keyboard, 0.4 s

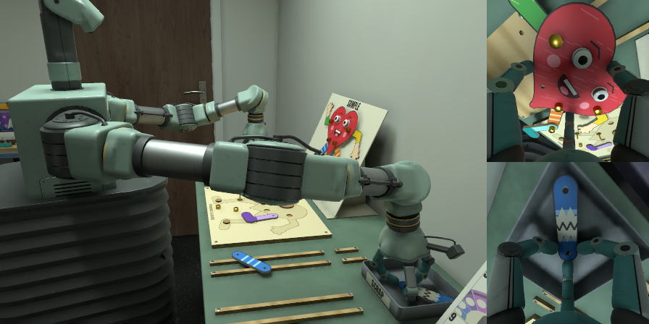R 334 479 598, 17 99 0, -93 16 -33, 29, tips 0 -24 132, 21 12 132, -16 9 131. L 45 418 1272, 0 100 0, 99 0 15, 119, tips 0 71 147, 58 -29 148, -59 -29 148. Base. Camera 477, 0 32 95, 100 0 0

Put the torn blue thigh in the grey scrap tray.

R> r1 q1 z11 thumb 0 -4 0 index 5 2 0 middle -8 5 2 L> x15
